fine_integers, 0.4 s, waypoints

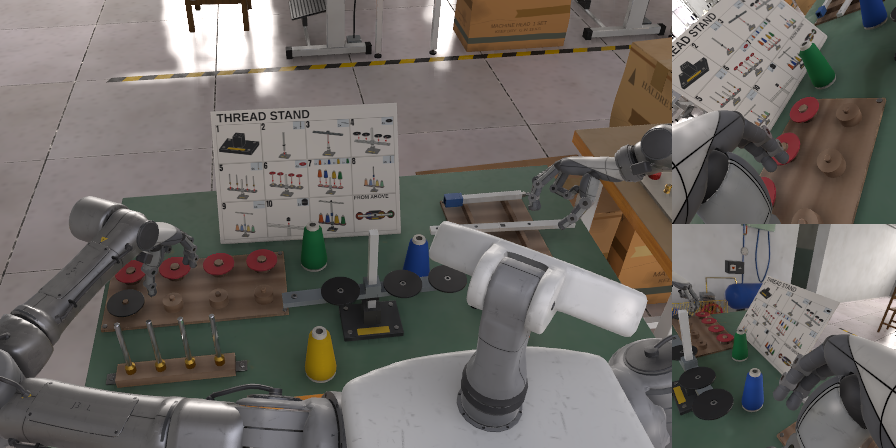R 562 -294 243, -16 45 -88, 82 56 14, 44, tips 14 21 134, 26 81 135, 7 81 136, -11 43 71. L 623 418 114, 0 0 -100, -78 63 0, 83, tips 11 -1 134, 25 -101 135, 7 -101 135, -11 -44 71. Base. Camera -358 210 1028, 76 -9 -64, -12 -99 -1
56225,-29381,24282,-12296,-24419,-4840,4446,1367,2056,13377,2576,8112,13544,707,8131,13563,-1071,4319,7136,62294,41830,11434,13593,-28309,20,8304,1055,-143,13385,2525,-10061,13522,707,-10074,13547,-1091,-4356,7096,0,0,0

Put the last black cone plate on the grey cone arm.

56235,-29346,24288,-12292,-24419,-4834,4474,1353,2066,13376,2574,8114,13542,704,8133,13560,-1052,4397,7082,64331,51191,8663,13295,-28484,-24,8301,1025,-119,13379,2521,-10057,13525,704,-10091,13548,-1089,-4356,7105,-6,15,0
